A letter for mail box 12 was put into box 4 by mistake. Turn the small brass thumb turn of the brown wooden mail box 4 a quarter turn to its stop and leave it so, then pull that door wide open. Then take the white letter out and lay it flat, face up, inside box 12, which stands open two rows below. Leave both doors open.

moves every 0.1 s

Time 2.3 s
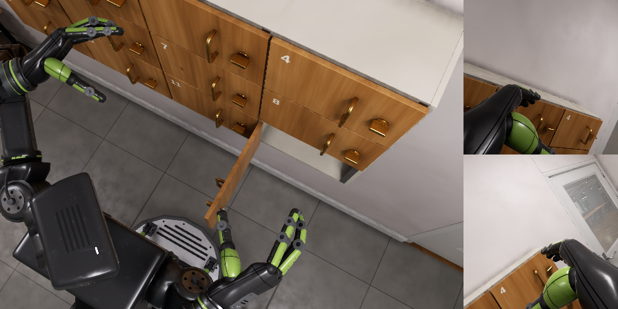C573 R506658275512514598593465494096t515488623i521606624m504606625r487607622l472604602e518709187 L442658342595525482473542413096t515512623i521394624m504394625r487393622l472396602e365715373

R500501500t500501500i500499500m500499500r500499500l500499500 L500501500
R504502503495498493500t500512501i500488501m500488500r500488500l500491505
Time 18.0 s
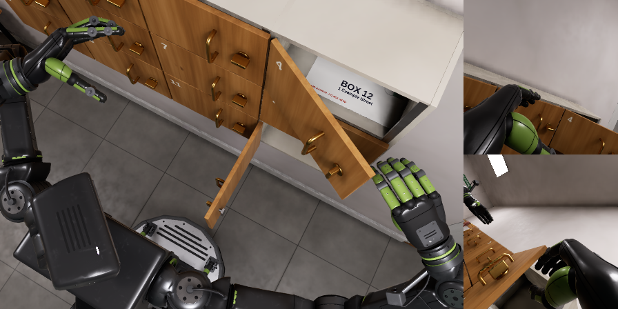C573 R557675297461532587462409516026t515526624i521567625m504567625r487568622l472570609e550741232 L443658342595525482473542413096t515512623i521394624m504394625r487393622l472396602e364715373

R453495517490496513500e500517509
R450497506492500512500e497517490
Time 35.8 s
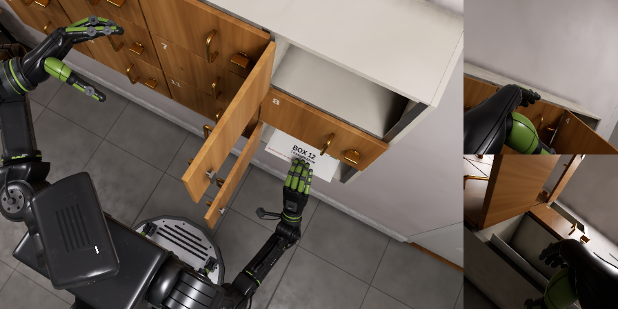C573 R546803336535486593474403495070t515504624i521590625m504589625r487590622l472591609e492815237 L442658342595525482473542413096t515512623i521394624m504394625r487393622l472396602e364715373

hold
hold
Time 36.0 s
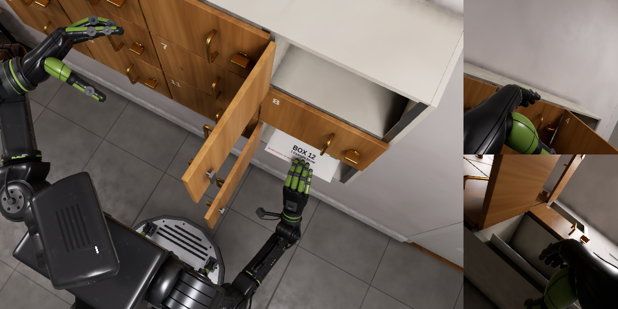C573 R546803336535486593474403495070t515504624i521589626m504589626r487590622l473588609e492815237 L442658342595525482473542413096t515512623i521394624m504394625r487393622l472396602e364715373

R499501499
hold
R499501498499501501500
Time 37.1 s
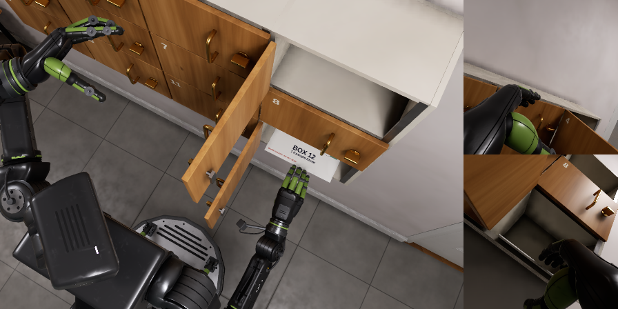C573 R540808327537546581516411544070t515504624i521589626m504589625r487590622l473588610e486808210 L442658342595525482473542413096t515512623i521394624m504394625r487393622l472396602e364715373

R498504498488503510500
R502502505494501505500
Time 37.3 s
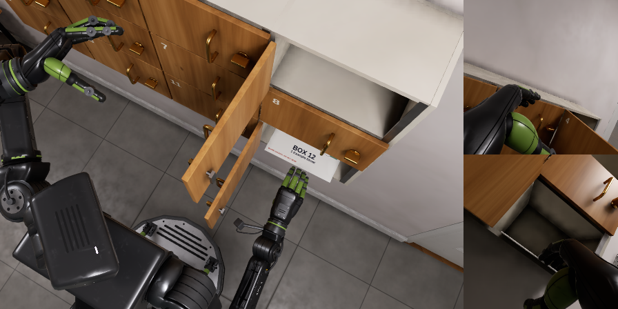C573 R539809326535556575522417551070t515504624i521589626m504589625r487590622l473588610e489807208 L442658342595525482473542413096t515512623i521394624m504394625r487393622l472396602e364715373

R505501510
R507501512
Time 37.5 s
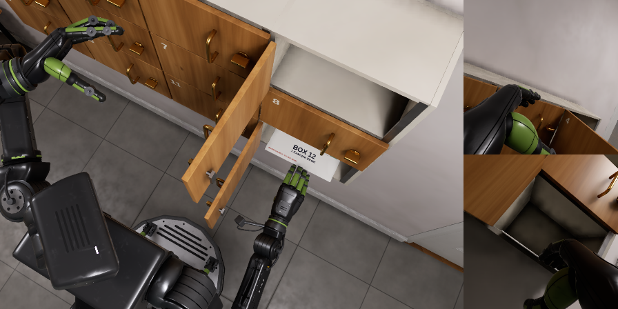C573 R540809328534559573525419553070t515504624i521589626m504589625r487590622l473588610e492807210 L442658342595525482473542413096t515512623i521394624m504394625r487393622l472396602e364715373

R508501513
R507501512
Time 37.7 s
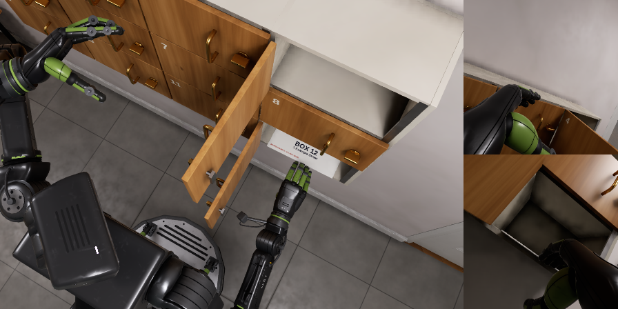C573 R541809330534559573525419553070t515504624i521589626m504589625r487590622l473588610e494807212 L442658342595525482473542413096t515512623i521394624m504394625r487393622l472396602e364715373

R504501508
hold
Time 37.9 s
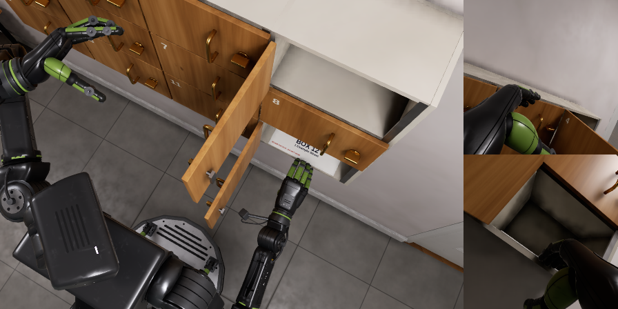C573 R542809332534558574525419553068t515504624i521589626m504586625r487590622l473588610e494808214 L442658342595525482473542413096t515512623i521394624m504394625r487393622l472396602e364715373

Rm500504501
R501502501
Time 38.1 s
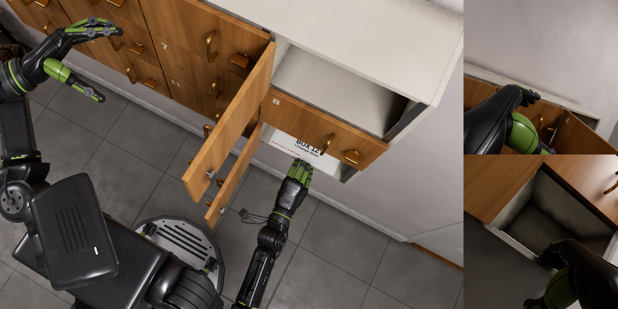C573 R542809332534558574524419553068t515504624i521589626m504586625r487590622l473588610e494808214 L442658342595525482473542414096t515512623i521394624m504394625r487393622l472396602e364715373

R501501501m501505501
R500498500m501505501
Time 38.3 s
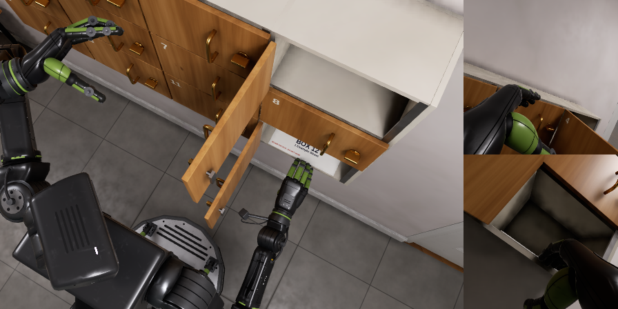C573 R542809332534558574525419553068t515504624i521589626m504586625r487590622l473588610e494808214 L442658342595525482473542413096t515512623i521394624m504394625r487393622l472396602e364715373

R499494499m501506501
R500493500m500507501
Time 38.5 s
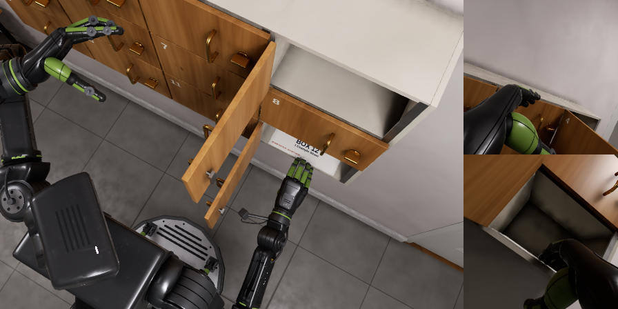C573 R542808332534558574525419553070t515504624i521589626m505590626r487590622l473588610e495808214 L442658342595525482473542413096t515512623i521394624m504394625r487393622l472396602e364715373

R501497502m500501500
R501502502m499498500
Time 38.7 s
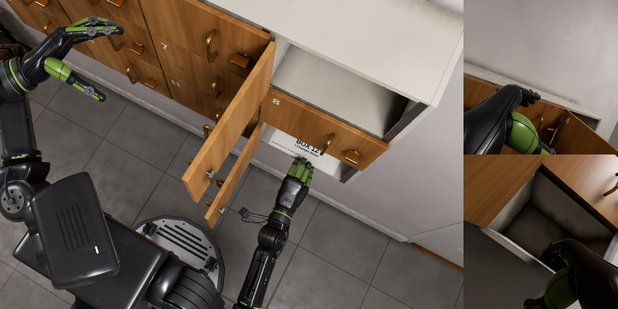C573 R542807333534559573525419553071t515504624i521589626m504592626r487590622l473588609e496807214 L442658342595525482473542413096t515512623i521394624m504394625r487393622l472396602e364715373

R501508501
R502507503
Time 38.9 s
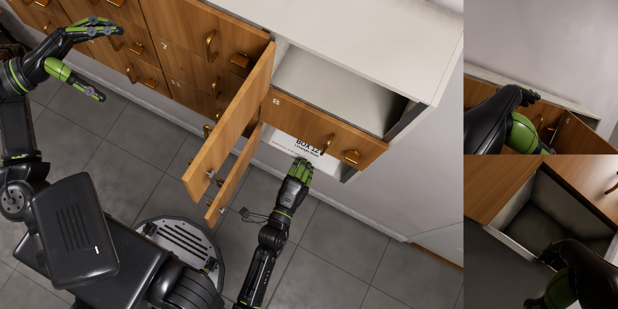C573 R543808333534559574525419553071t515504624i521590626m504591626r487590622l473588609e495808214 L442658342595525482473542413096t515512623i521394624m504394625r487393622l472396602e364715373

R503504506
R505503510m500498499
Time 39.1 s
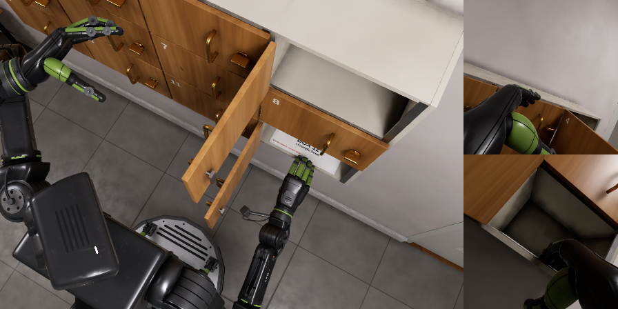C573 R543809334534558574524419553071t515504624i521590625m504591626r487590622l473588609e496808216 L442658342595525482473542413096t515512623i521394624m504394625r487393622l472396602e364715373

R508503514
R509503516i500499500
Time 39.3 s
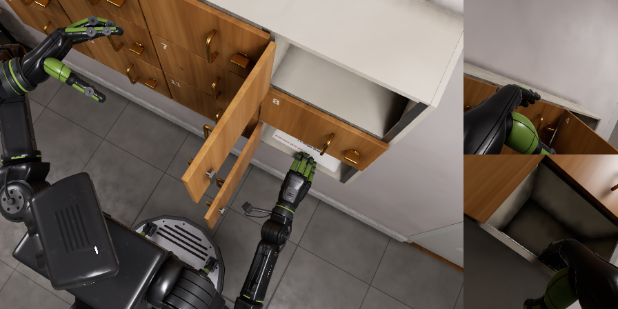C573 R545809337534558574524419553071t515504624i521590625m504591625r487590622l473588609e498809219 L442658342595525482473542413096t515512623i521394624m504394625r487393622l472396602e364715373

R509502515m501497500
R505502509i500498500
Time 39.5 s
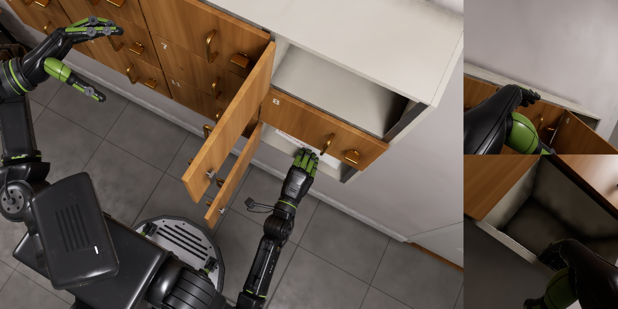C573 R547809341534558574524419553071t515504624i521590625m504591625r487590622l473588609e500809222 L442658342595525482473542413096t515512623i521394624m504394625r487393622l472396602e364715373

hold
R500503500
hold
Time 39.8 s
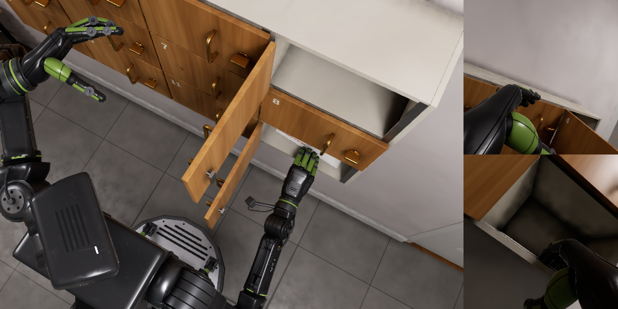C573 R547809341534558574524419553071t515504624i521590625m504590625r487590622l473588609e500809223 L442658342595525482473542413096t515512623i521394624m504394625r487393622l472396602e364715373

R500501499i500498500m500497501
R497493493
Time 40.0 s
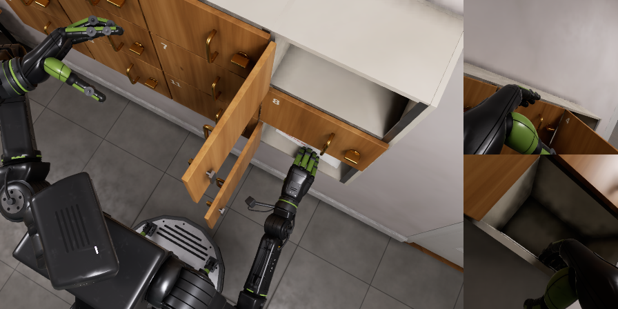C573 R547808341534558574525419553070t515504624i521589625m504590625r487590622l473588609e500809223 L442658342595525482473542413096t515512623i521394624m504394625r487393622l472396602e364715373

R494484485499500501500
R491478475498500502500i500501500m499500500
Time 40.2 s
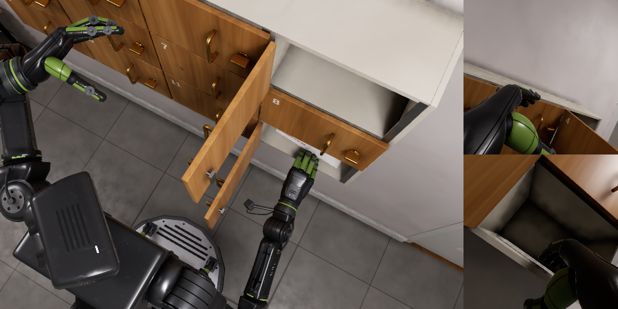C573 R546805338534559573525419554068t515504624i521588625m504588626r487590622l473588609e501808219 L442658343595525482473542413096t515512623i521394624m504394625r487393622l472396602e364715373

R489478467496500502500i500501500
R489478462495500502500m500502500
